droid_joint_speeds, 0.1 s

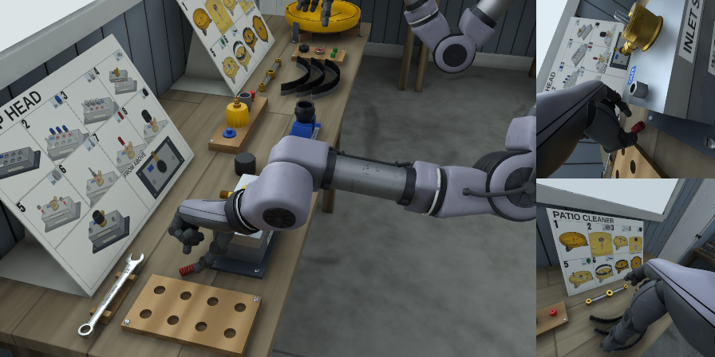R joints 25 -7 123 153 106 -139, 554 -177 1076, 28 18 -94, 62 -78 3, 96, tips 15 -12 123, 26 105 124, 5 106 125, -16 106 122, -40 102 103. L joints 19 35 78 49 -47 -57, 612 520 895, 40 31 -86, -79 59 -15, 16, tips 15 -25 124, 22 -68 125, 5 -44 75, -11 -40 66, -27 -37 59. Torso joints 569. Base. Camera 339 1052 1474, 21 -78 -59, -97 -26 0

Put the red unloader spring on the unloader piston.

[0.00, 0.00, 0.00, 0.00, 0.00, 0.00, 0.00, 0.000, 0.000, 0.000, 0.000, 0.000, 0.000, 0.000, 0.000, 0.000, 0.000, 0.000, 0.000, 0.000, 0.000, 0.000, 0.02, -0.01, -0.09, 0.08, 0.03, -0.14, 0.84, 0.000, 0.000, 0.000, 0.000, 0.000, 0.000, 0.000, 0.000, 0.000, 0.000, 0.000, 0.000, 0.000, 0.000, 0.000, 0.000, 0.000, 0.000, 0.00]
